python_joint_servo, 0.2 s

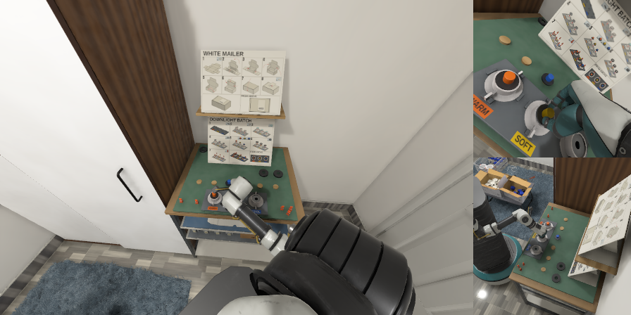R joints -6 18 105 -7 -71 45, 404 -380 66, 0 0 -100, 79 -61 0, 7, tips 17 32 124, 17 62 126, 6 45 63, -10 43 56, -22 41 51. Torso joints 444. Base. Head -43 42. Camera 52 -61 754, 54 -50 -67, -68 -73 0
arm.servo_j([-0.097, 0.315, 1.828, -0.127, -1.244, 0.780])
arm.gripper.move(0.007)
arm.move_thumb(0.017, 0.032, 0.124)
arm.move_index(0.017, 0.062, 0.126)
arm.move_middle(0.006, 0.045, 0.063)
arm.move_ring(-0.010, 0.043, 0.056)
arm.move_little(-0.022, 0.041, 0.051)
torso.move(0.444)
base.move(0.000, 0.000, 0.000)
head.move(-0.749, 0.732)

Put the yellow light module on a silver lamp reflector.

arm.servo_j([-0.097, 0.314, 1.827, -0.127, -1.243, 0.780])
arm.gripper.move(0.010)
arm.move_thumb(0.017, 0.029, 0.124)
arm.move_index(0.017, 0.065, 0.126)
arm.move_ring(-0.011, 0.044, 0.056)
